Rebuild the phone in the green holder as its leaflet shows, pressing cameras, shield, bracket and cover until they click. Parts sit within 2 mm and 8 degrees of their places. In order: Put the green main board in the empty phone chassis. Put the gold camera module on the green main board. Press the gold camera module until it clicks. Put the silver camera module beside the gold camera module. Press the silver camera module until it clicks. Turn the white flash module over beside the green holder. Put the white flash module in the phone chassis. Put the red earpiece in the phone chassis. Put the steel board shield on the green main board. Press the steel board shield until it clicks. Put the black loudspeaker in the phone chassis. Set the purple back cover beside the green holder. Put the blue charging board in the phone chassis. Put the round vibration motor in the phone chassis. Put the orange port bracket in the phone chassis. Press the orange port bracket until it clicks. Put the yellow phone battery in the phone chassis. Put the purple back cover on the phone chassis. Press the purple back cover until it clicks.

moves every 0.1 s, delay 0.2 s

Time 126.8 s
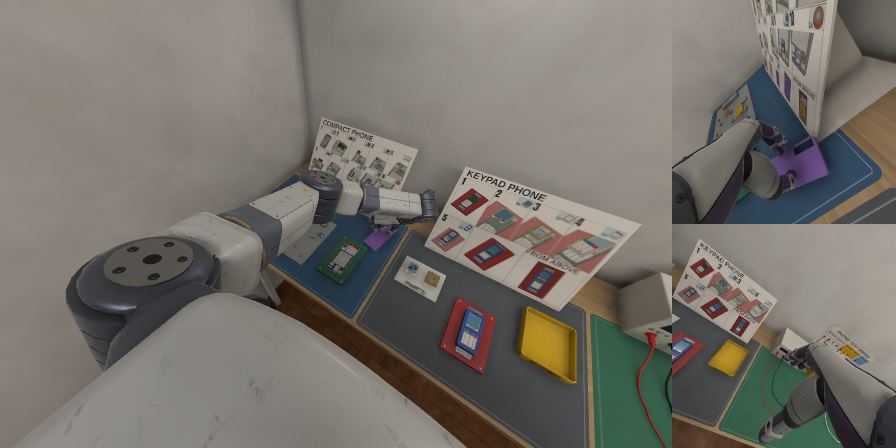C551 R639565230500600500562500578096t515488623i521606624m504606625r487607622l472604602e614565145 L545660376500600500579500439027t516470623i523429625m506428624r490457556l478458552e491583338 E539550

L500501500t499504502i501502501m500502502
Lt499502502i501502501m500502502
Lt500498501i500505500m500504501
Lt500496500i500505500m500505500
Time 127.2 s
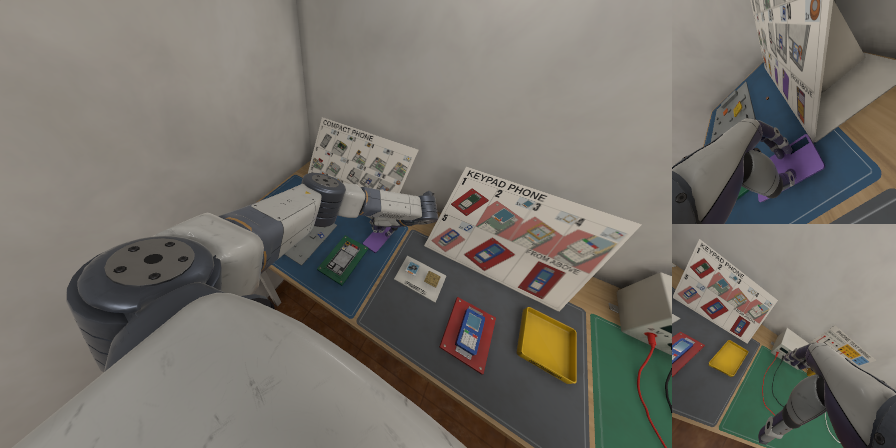C551 R639565230500600500562500578096t515488623i521606624m504606625r487607622l472604602e614565145 L546662376500600500579500439022t515470624i524433625m507433625r490460565l479461558e492584337 E539550

Lt500495500i500505500m500506500
Lt500495500i500505500m500506500
Lt500496500i500505500m500506500
Lt500496500i500506500m500506500
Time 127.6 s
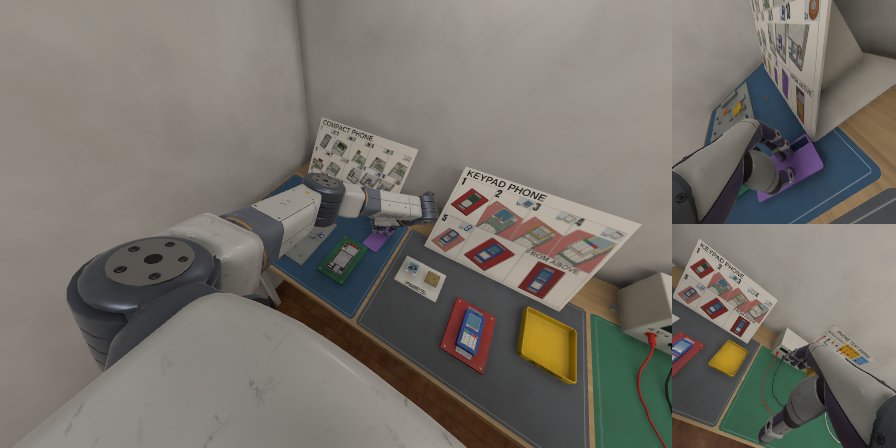C551 R639565230500600500562500578096t515488623i521606624m504606625r487607622l472604602e614565145 L545662376500600500579500439012t515466624i524439626m506439626r490460566l479461559e492584337 E539550

Lt500495500i500506500m500506500
Li500506500m500506500
Lt500498500i500502500m500504499
Lt499509502i500488503m499508493
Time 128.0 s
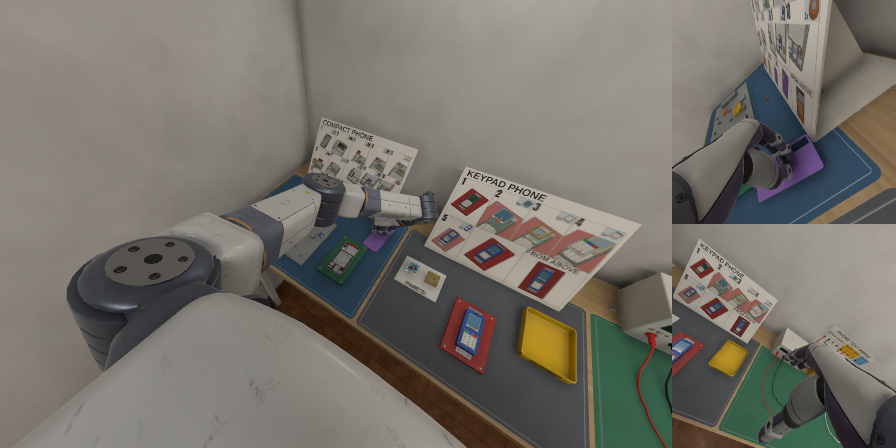C551 R639565230500600500562500578096t515488623i521606624m504606625r487607622l472604602e614565145 L545662376500600500579500439000t515461625i524446626m507446626r490460566l479461559e492584337 E539550

Lt500525503i500471504m498514476
Lt500544500i495456500m499511460
Lt501535499i493464496m500501460
Lt500529495i494477495m501494473
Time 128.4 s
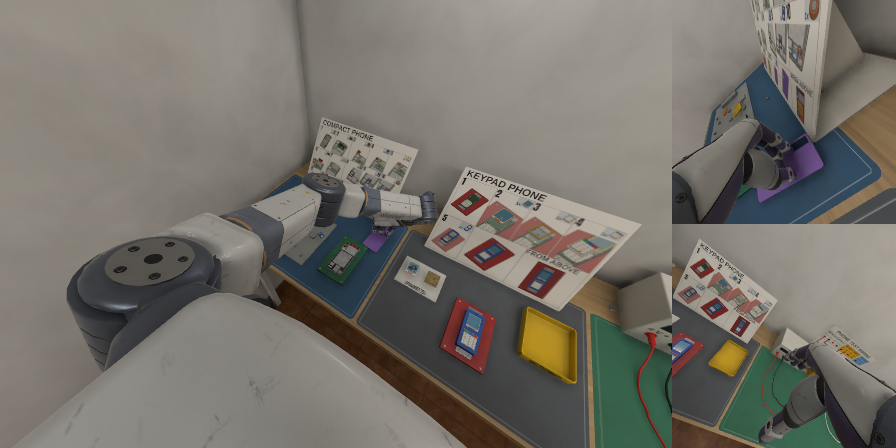C551 R639565230500600500562500578096t515488623i521606624m504606625r487607622l472604602e614565145 L545662376500600500579500439016t515475627i524428630m505460610r490460566l479461559e492584337 E539550

Lt500515496i495486496m501495489
hold
Lm501500499
hold
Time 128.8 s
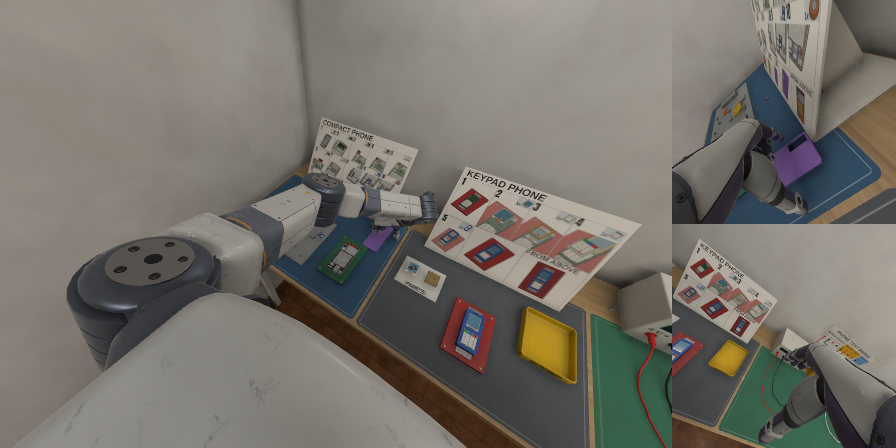C551 R639565230500600500562500578096t515488623i521606624m504606625r487607622l472604602e614565145 L545662376500600500579500439067t515510623i517399625m506457575r490460566l479461559e492584337 E539550

hold
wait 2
L498493500t500490501i500506501
L493488500500501500500t500484500i500512501
L479488500500503500500t500483497i500512501
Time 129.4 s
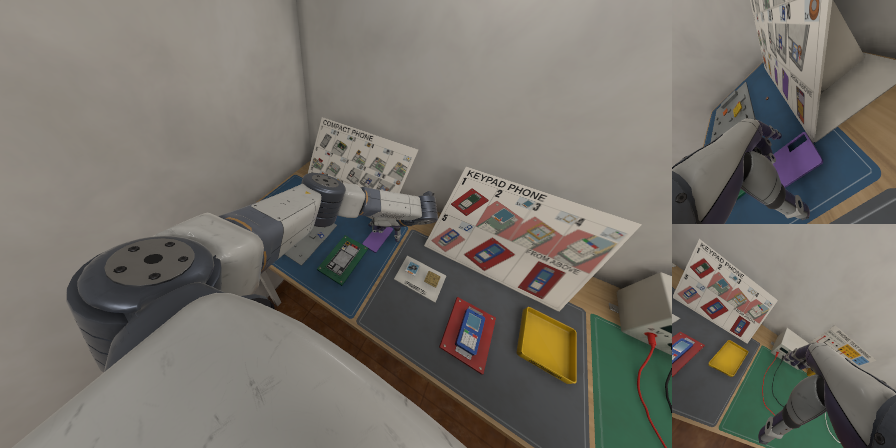C551 R639565230500600500562500578096t515488623i521606624m504606625r487607622l472604602e614565145 L545662376500600500579500438071t515512623i515396624m507457574r490460566l479461559e492584337 E539550

L464493500500505500500t500486490i500508499
L451497500500507500500t500487484i499509489
L443500500499508500500t501490486i500511484e438491514
L439501499499508500500t501488492i501510484e436488510
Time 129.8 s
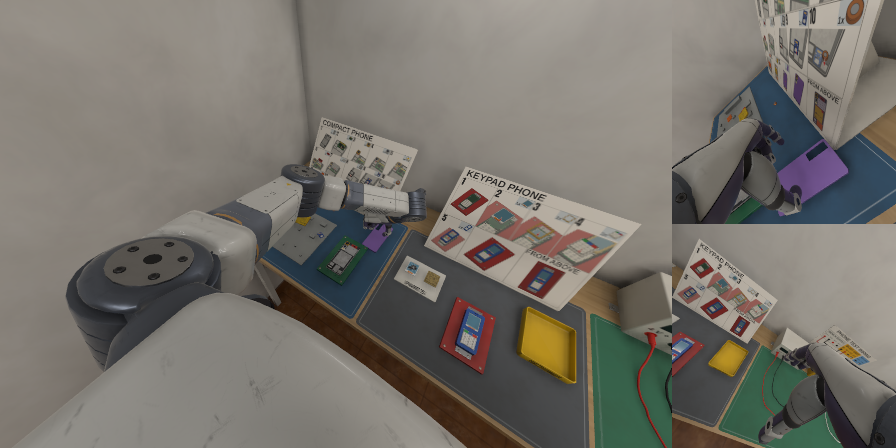C551 R639566230500600500562500578096t515488623i521606624m504606625r487607622l472604602e614566145 L535657376500600500575501434042t516491618i515410625m507457574r490460566l479461559e481581342 E539550

L439500499500508500500t501491497i502509491e436488504
L442500499500508500500t500495500i501509497e440487499
L446500499500508500500t500498500i500503499e446486496
L452501499499507500500i500504500e453486494
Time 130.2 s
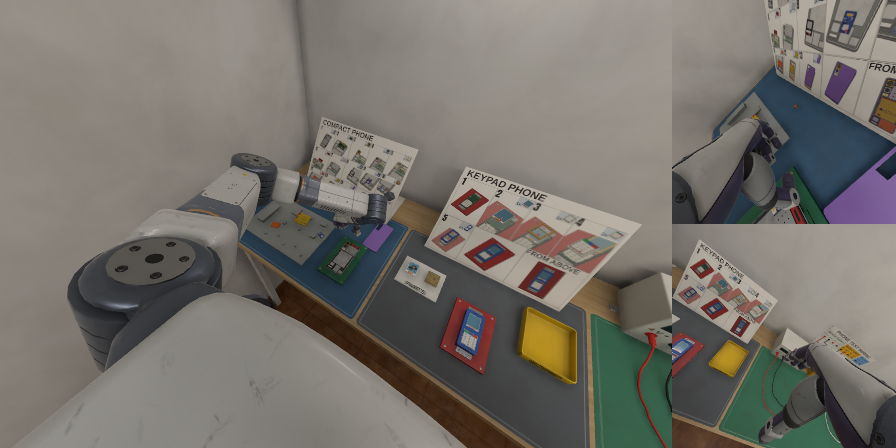C551 R639565230500600500562500578096t515488623i521606624m504606625r487607622l472604602e614566145 L509658375500600501567501426022t517478607i517425608m507457574r490460566l479461559e454577346 E539550

L459504500499506500500
L471509500500504500500
L482514500500503500500t500500499i500502499
L492514500t501496498i501504498m500500498r500500498l500500498
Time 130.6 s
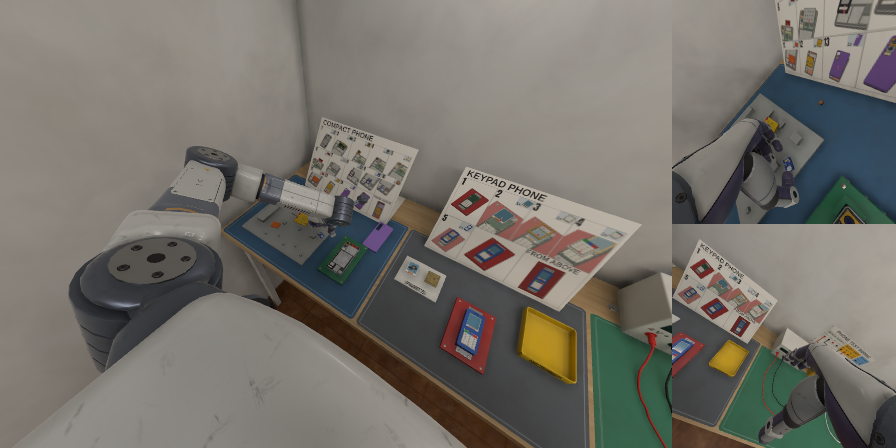C551 R639565230500600500562500578096t515488623i521606624m504606625r487607622l472604602e614566145 L490659375500600500559500419018t517477607i517430608m507457574r490460566l479461559e434572344 E539550

L497512500t500500499i500501500m499500500r499500500l501500500
Lt500500501i500499501r500500501l500500501
L500502500t500501501m500500501r500500501l500500501
hold
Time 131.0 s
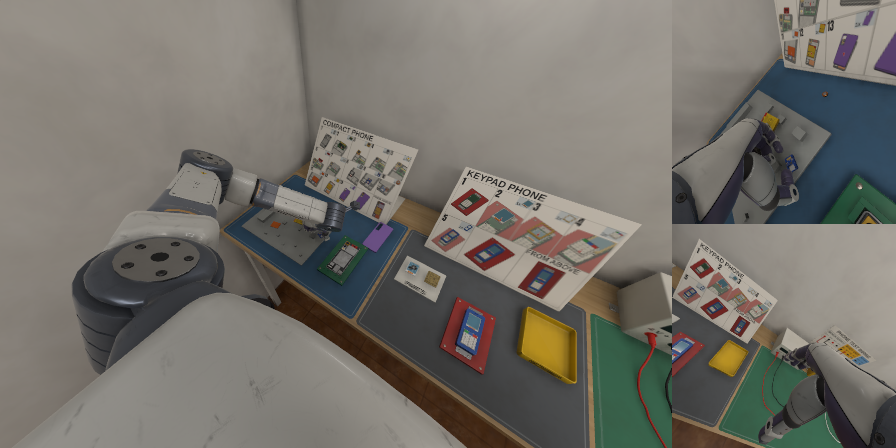C551 R639565230500600500562500578096t515488623i521606624m504606625r487607622l472604602e614565145 L486664375500600500558500418015t517475605i517432607m506457573r490460565l479461559e431573342 E539550

hold
L500503501
L501507501
L501508501
L500508500
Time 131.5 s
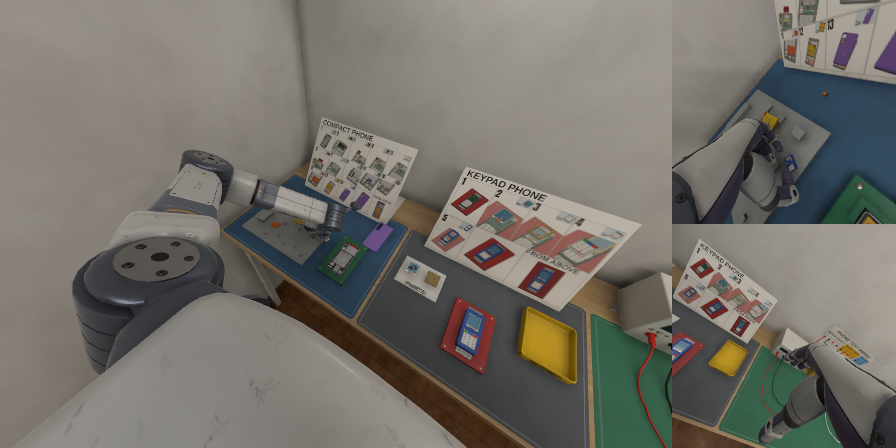C551 R639565230500600500562500578096t515488623i521606624m504606625r487607622l472604602e614565145 L487665375500600500558500418017t517475606i517431608m506457574r490460566l479461559e431573342 E539550

L500506500
L500504500
L500502501
hold
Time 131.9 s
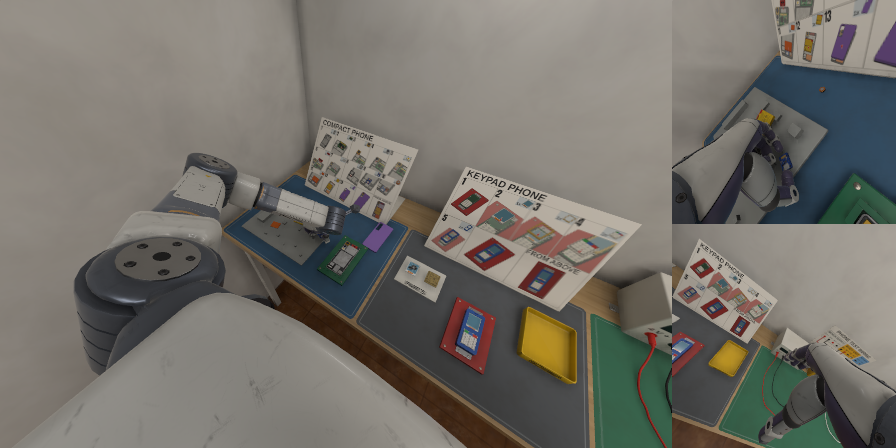C551 R639565230500600500562500578096t515488623i521606624m504606625r487607622l472604602e614565145 L487668375500600500558500418017t517475606i517431608m506457574r490460566l479461559e432575342 E539550

hold
hold
Lt500495500i500505500
hold
Li500505500
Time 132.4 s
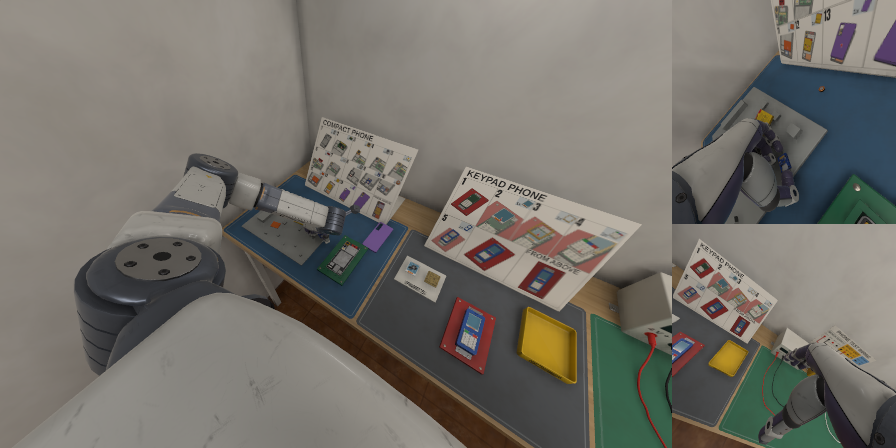C551 R639565230500600500562500578096t515488623i521606624m504606625r487607622l472604602e614565145 L487668376500600500558500418017t517475606i517431608m506457574r490460566l479461559e433575342 E539550

Li501505500
Lt500501500i500503500
Lt500501499i500502498
Lt500498498i500503497m500500497r500500497l501500497
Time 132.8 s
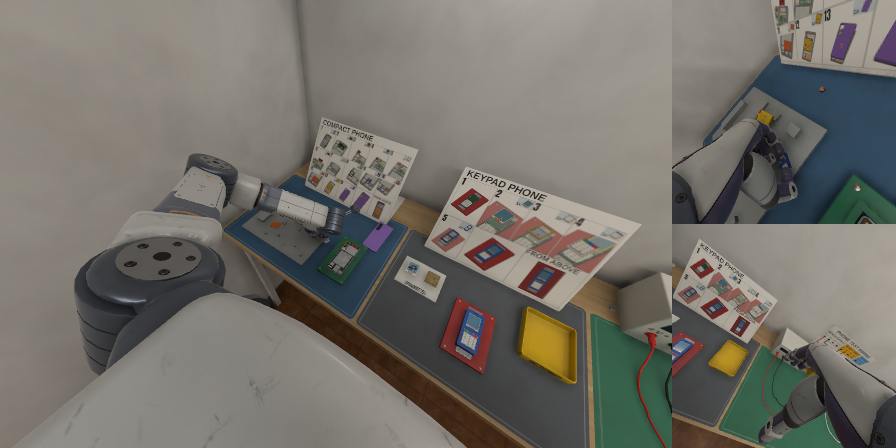C551 R639565230500600500562500578096t515488623i521606624m504606625r487607622l472604602e614565145 L487668376500600500558500418010t517471607i518436609m506457574r490460566l479461559e433575342 E539550

hold
L500496500t501496499i501504499m500500497r500500497
L500489499m500500497r500500497l500500497
L502480497500503500500t500497499i501505499m500500497
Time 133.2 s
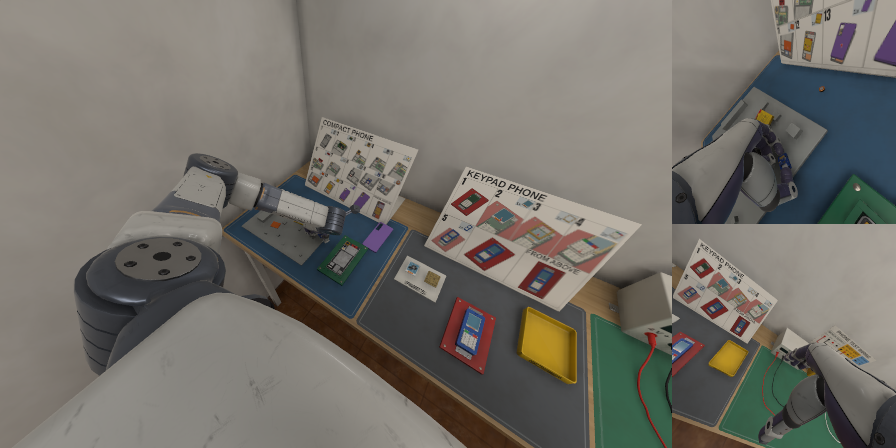C551 R639565230500600500562500578096t515488623i521606624m504606625r487607622l472604602e614565145 L487668376500600500558500418010t517471606i518436607m506457571r490460563l479461557e432575342 E539550

L504472492500508500500m500500497r500500497
L507474482500518500500m500500497r500500497l500499498e485483499
L513485470500530500500
L516494461500537500500m500500497r500499498
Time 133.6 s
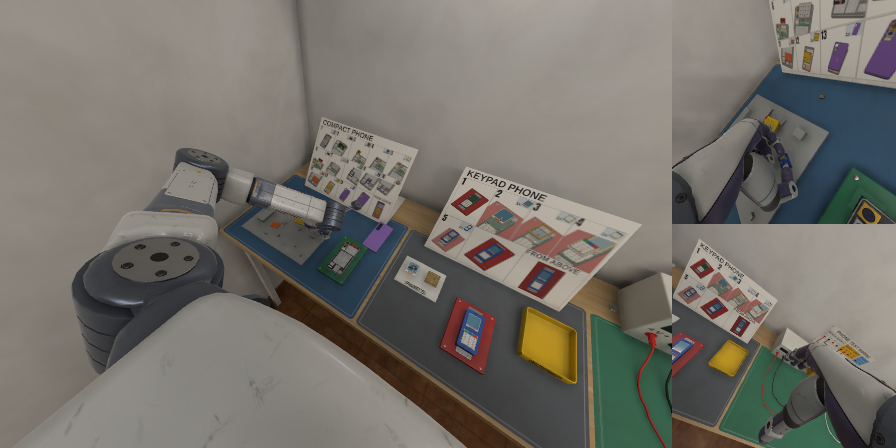C551 R639565230500600500562500578096t515488623i521606624m504606625r487607622l472604602e614565145 L488659373500600500550500414010t518471607i518436608m506457568r490460560l479461554e429572342 E539550

L517499458500540500500
L517501459500540500500m500499498r500499499l500499499
L516501462499537499500e489495495
L514502465499534499500r499498499e492495496
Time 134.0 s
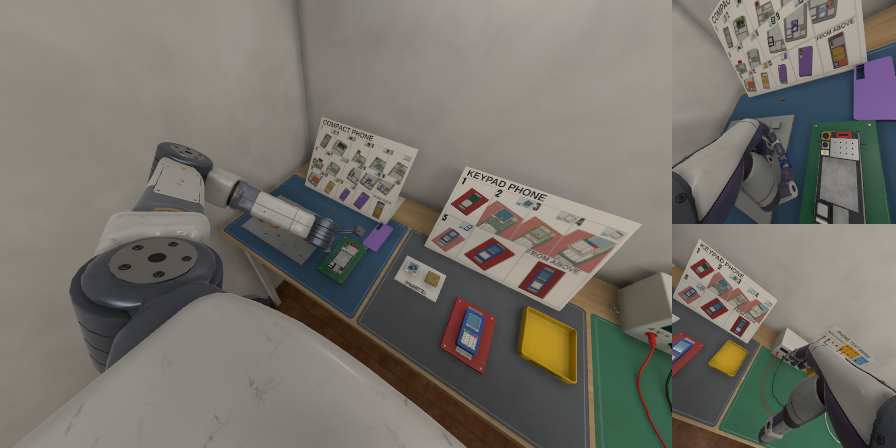C551 R639565230500600500562500578096t515488623i521606624m504606625r487607622l472604602e614565145 L495656357500600501498501400010t518471607i518436608m506457565r490459558l479460553e422568340 E539550

L512503470500529499500e494497497
L510508477500523500500
L506515485499515500500
L504517492499508499500
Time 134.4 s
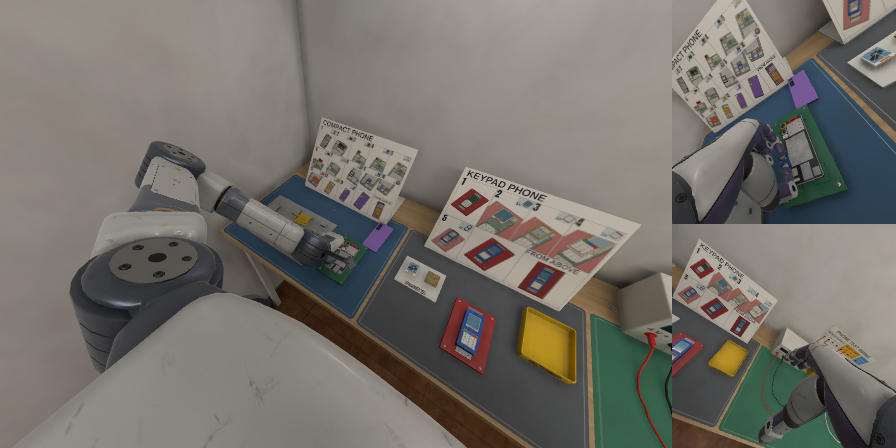C551 R639566230500600500562500578096t515488623i521606624m504606625r487607622l472604602e614566145 L500658343500600501453500412010t518471607i518436608m506456564r490457557l478459552e419567338 E539550

L501515497
L500509500
L500504500
hold
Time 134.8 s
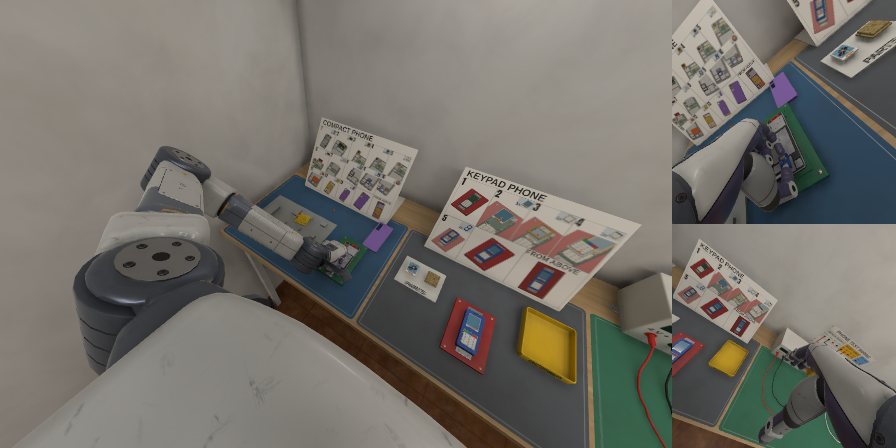C551 R639566230500600500562500578096t515488623i521606624m504606625r487607622l472604602e614566145 L502664339500600500443500418010t518471607i518436608m506456564r490457557l478459552e420570338 E539550

hold
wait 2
L499502500
L499503500
L500503500499500499500
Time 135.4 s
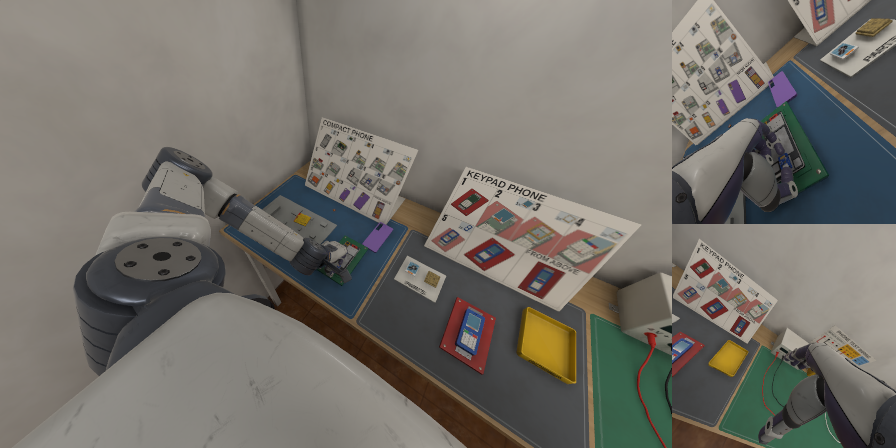C551 R639566230500600500562500578096t515488623i521606624m504606625r487607622l472604602e614566145 L502665340501600500444500417010t518471607i518436608m506456564r490457557l478459552e420570338 E539550

L500503500
hold
L500503500
L500503500
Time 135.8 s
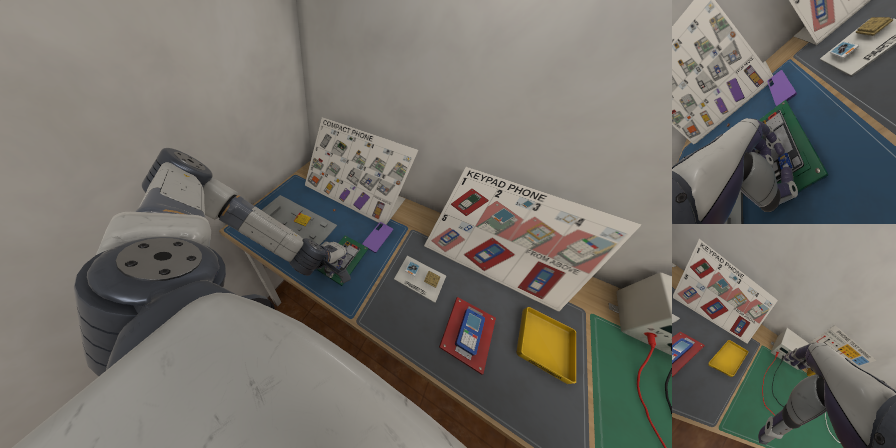C551 R639566230500600500562500578096t515488623i521606624m504606625r487607622l472604602e614566145 L502666340501600499444500417010t518471607i518436608m506456564r490457557l478459552e420570338 E539550

L500502500
hold
hold
L500501500t500498499i500502499
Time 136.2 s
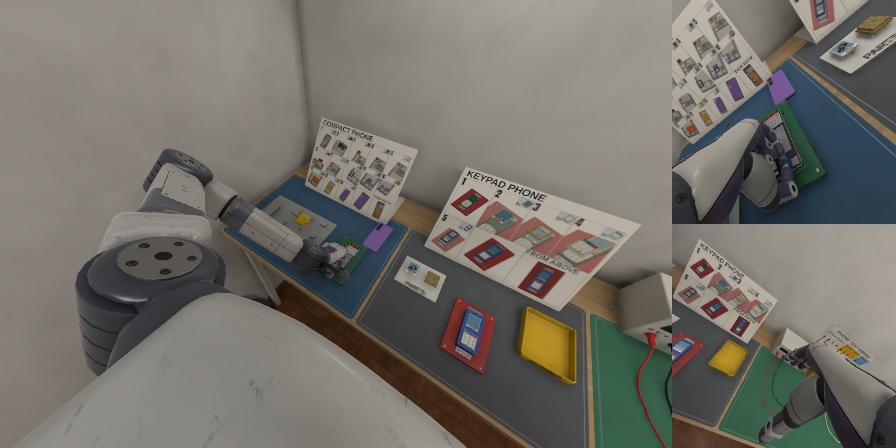C551 R639566230500600500562500578096t515488623i521606624m504606625r487607622l472604602e614566145 L502667340502600499444500417010t518471607i518436608m506456564r490457557l478459552e421571338 E539550

Lt500500499i500501500
Lt500502500i500498500
Lt500505501i500495500
Lt499505500
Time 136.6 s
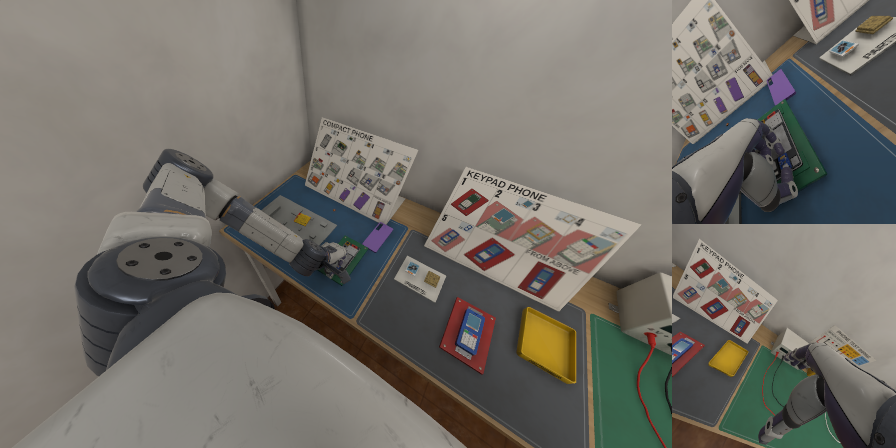C551 R639566230500600500562500578096t515488623i521606624m504606625r487607622l472604602e614566145 L502667340502600499444500417011t518472607i518436608m506456564r490457557l478459552e421571338 E539550

Lt499503500
Li499498500m500501505r500500502l500501503
Lt500499500m500501507r501503504
L500496500m500501507r501503504
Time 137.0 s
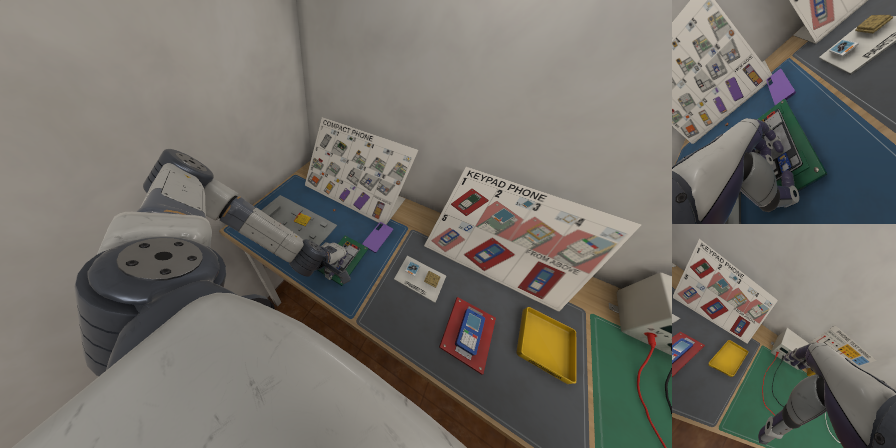C551 R639566230500600500562500578096t515488623i521606624m504606625r487607622l472604602e614566145 L502667339501600499444500417018t517476607i518431608m506456564r490457557l478459552e421571338 E539550

L500489500m500500505r500501503l500500502
L500482507500498500500m500500503r500500502
L499478519500493500500r500500502l501500502
L498482536500487500500m500500501r500500502e499487503
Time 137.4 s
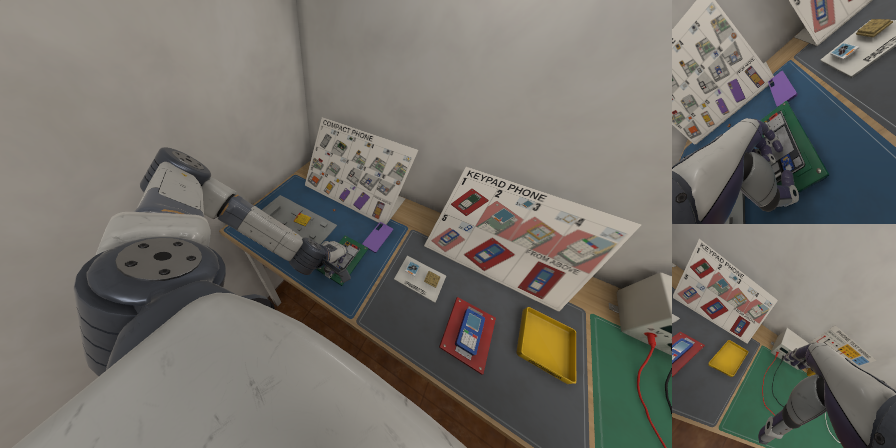C551 R639566230500600500562500578096t515488623i521606624m504606625r487607622l472604602e614566145 L502664340501600499444500417017t517475607i517431608m506457572r490460562l478460556e420570338 E539550

L498491551500482501500r500500502l500500502
L498498560500479501500r500500502l500500502
L498500563500478501500r500500502
L498500562501478501500
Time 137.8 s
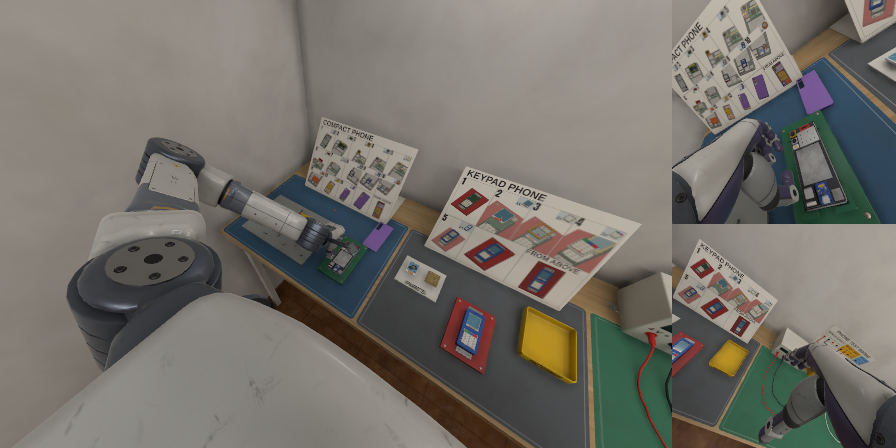C551 R639565230500600500562500578096t515488623i521606624m504606625r487607622l472604602e614565145 L501657357501600499462500407017t517475607i517431608m506457574r490460564l478460558e419565339 E539550

L498499562501477500500l501501501e523502510
L497499561501477500500e525502510
L497499560501479501500e528503510
L498501554500481501500
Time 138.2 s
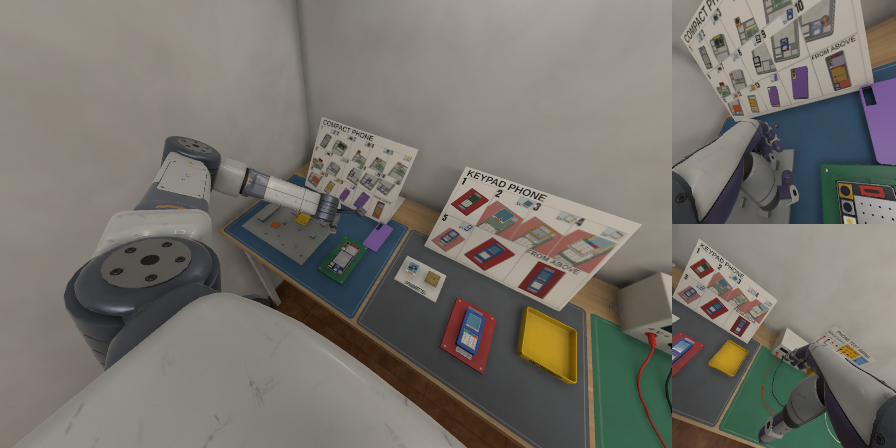C551 R639565230500600500562500578096t515488623i521606624m504606625r487607622l472604602e614565145 L500658384501600500495500400017t517475607i517431608m506457574r490460566l479461559e427566342 E539550

L499503546500483501500
L499509535501487501500
L499516522501492500500
L499518511
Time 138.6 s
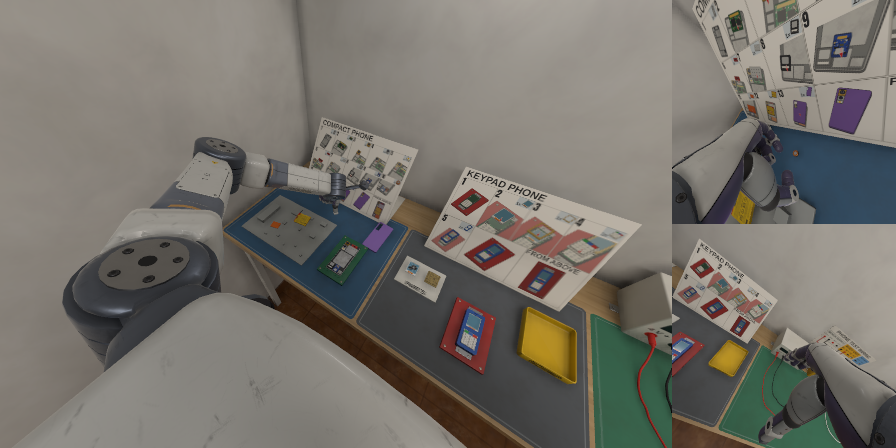C551 R639565230500600500562500578096t515488623i521606624m504606625r487607622l472604602e614565145 L499659405500600499522499402017t517475607i517431608m506457574r490460566l479461560e439568346 E539550

L499515504501499500500
L500510500
hold
hold
